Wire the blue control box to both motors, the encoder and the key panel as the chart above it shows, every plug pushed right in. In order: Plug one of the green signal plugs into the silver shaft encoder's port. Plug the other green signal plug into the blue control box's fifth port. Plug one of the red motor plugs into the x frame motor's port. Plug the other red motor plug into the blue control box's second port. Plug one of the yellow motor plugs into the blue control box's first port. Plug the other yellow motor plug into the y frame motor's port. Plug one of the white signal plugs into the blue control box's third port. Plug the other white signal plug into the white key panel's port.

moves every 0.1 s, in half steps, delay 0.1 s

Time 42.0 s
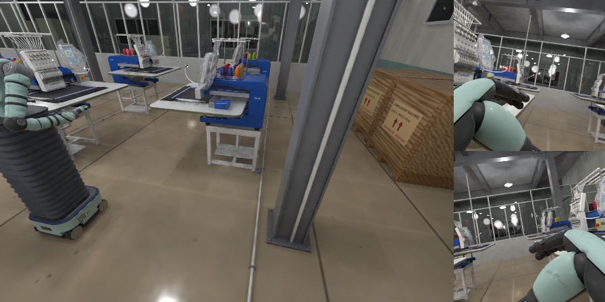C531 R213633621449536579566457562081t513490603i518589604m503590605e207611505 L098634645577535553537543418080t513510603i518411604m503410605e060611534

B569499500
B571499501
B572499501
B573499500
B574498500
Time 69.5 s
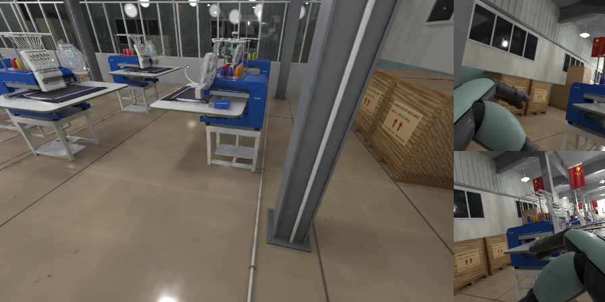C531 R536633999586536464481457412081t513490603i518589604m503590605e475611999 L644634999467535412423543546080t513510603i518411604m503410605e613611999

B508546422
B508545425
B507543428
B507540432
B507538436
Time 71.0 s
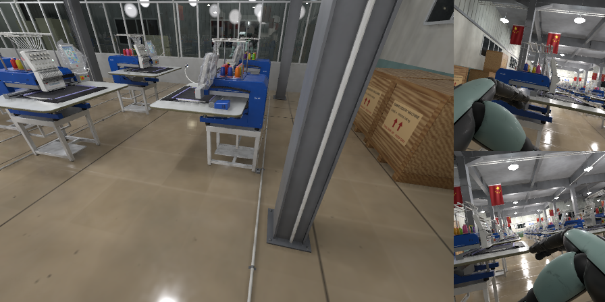C531 R543633999550536421434457439081t513490603i518589604m503590605e551611999 L658634999422535448464543583080t513510603i518411604m503410605e697611999

B497504500
B494510501
B490516501
B486522500
B482528500
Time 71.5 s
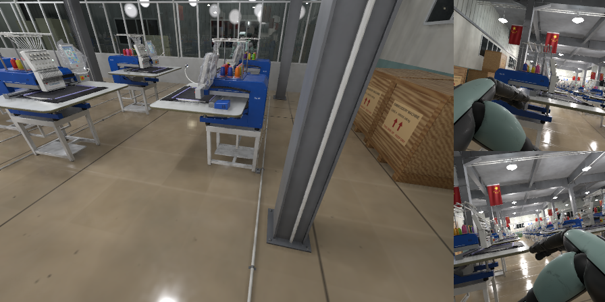C531 R546634999550535421433458439081t513490603i518589604m503590605e556611999 L661633999422536448465543583080t513510603i518411604m503410605e702611999

B479533500
B476538501
B473543501
B471547500
B469551500
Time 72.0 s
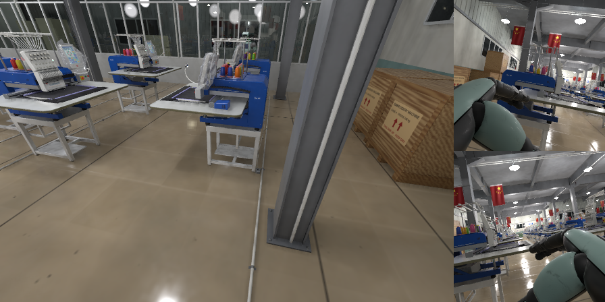C531 R568633999550535421433457439081t513490603i518589604m503590605e577611999 L683634999422535448465543583080t513510603i518411604m503410605e723611999

B466554500
B464557500
B464558500
B463560501
B462561501
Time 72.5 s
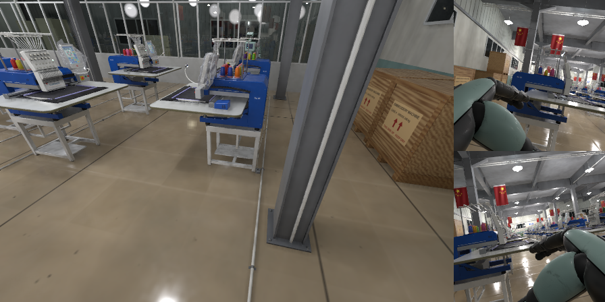C531 R602633999549535421433457439081t513490603i518589604m503590605e611611999 L717634999422535448464543583080t513510603i518411604m503410605e756611999

B462561500
B462560500
B463559500
B464558500
B465556500
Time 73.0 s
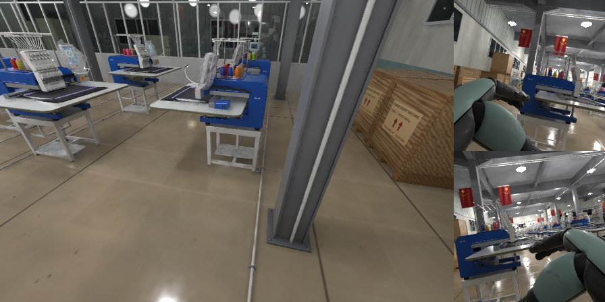C531 R639633999550536421433457439081t513490603i518589604m503590605e647611999 L754634999422535448464543583080t513510603i518411604m503410605e793611999

B467552501
B469549501
B472545500
B475541500
B477536500
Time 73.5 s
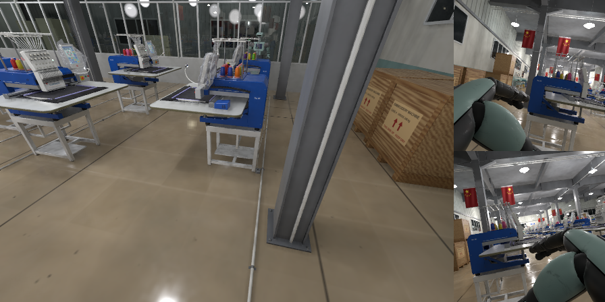C531 R671633999550536421434457439081t513490603i518589604m503590605e678611999 L786634999422535448464543583080t513510603i518411604m503410605e825611999

B480531500
B484526500
B488520500
B492514500
B495508500
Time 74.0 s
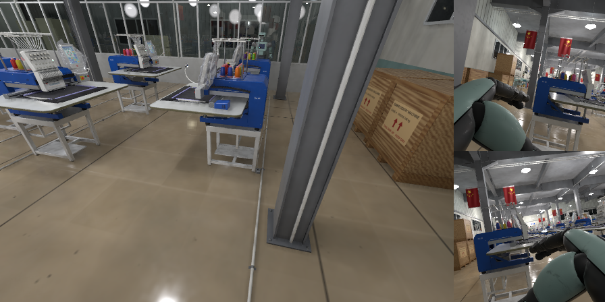C531 R689633999550536421434457439081t513490603i518589604m503590605e696611999 L804634999422535448464543583080t513510603i518411604m503410605e842611999

hold
hold
hold
hold
hold
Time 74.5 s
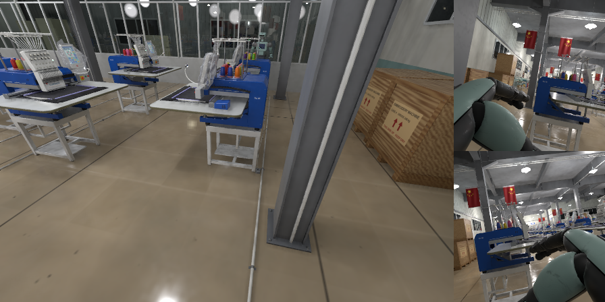C531 R690633999550536421433457439081t513490603i518589604m503590605e699611999 L805634999422535448464543583080t513510603i518411604m503410605e845611999

hold
hold
hold
hold
B500502500
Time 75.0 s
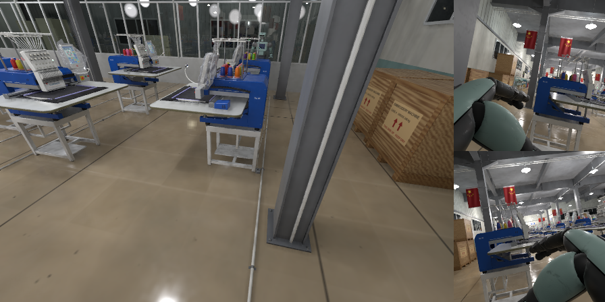C531 R691633999550536421433457439081t513490603i518589604m503590605e699611999 L805634999422535448464543583080t513510603i518411604m503410605e845611999

B498512500
B495526499
B493539498
B491549498
B490555498
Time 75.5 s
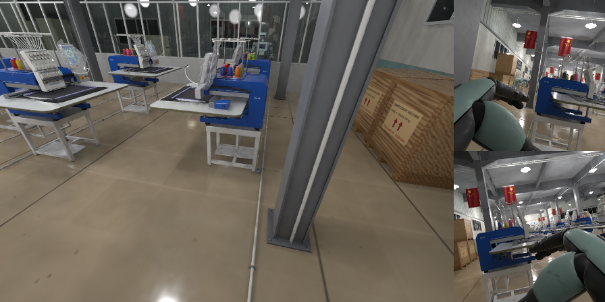C531 R699634999550535421433458439081t513490603i518589604m503590605e709611999 L813633999422536448465543583080t513510603i518411604m503410605e855611999

B490556498
B492550498
B493541498
B495528499
B498514499
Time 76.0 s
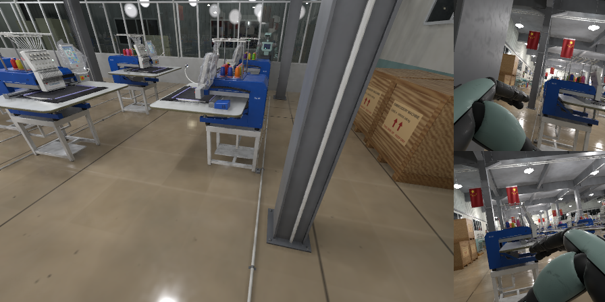C531 R730633999549536420433457440081t513490603i518589604m503590605e737611999 L844634999421535449465543583080t513510603i518411604m503410605e883611999

B499506499
B500509500
B500516500
B500524500
B500532499
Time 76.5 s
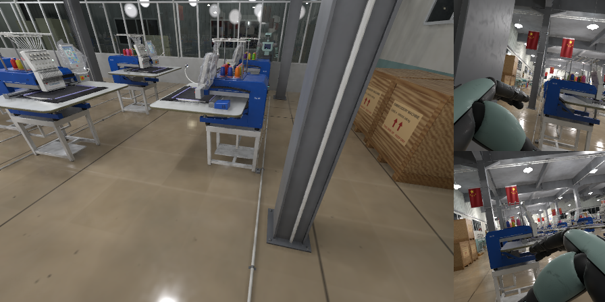C531 R733634999549535420432458440081t513490603i518589604m503590605e745611999 L847633999422536449466544583080t513510603i518411604m503410605e891611999

B500540499
B500546499
B500551499
B500556499
B500560499
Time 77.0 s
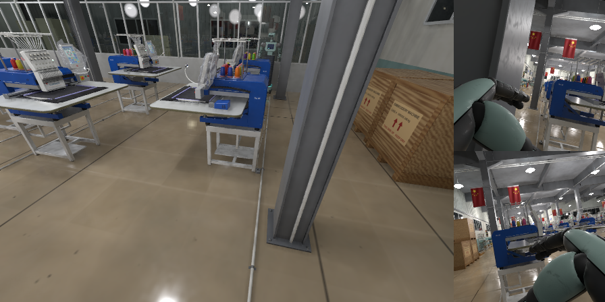C531 R757633999549536420433457440081t513490603i518589604m503590605e767611999 L872634999421535449465543583080t513510603i518411604m503410605e913611999

B500564499
B500567499
B500570499
B500571499
B500571498
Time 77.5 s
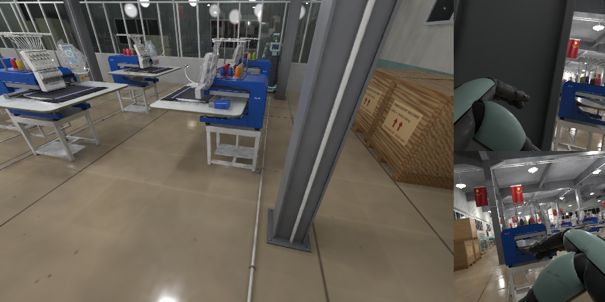C531 R792633999548535420432457440081t513490603i518589604m503590605e802611999 L906634999421535449466543583080t513510603i518411604m503410605e948611999

B500570498
B500568499
B500566499
B500563499
B500559499
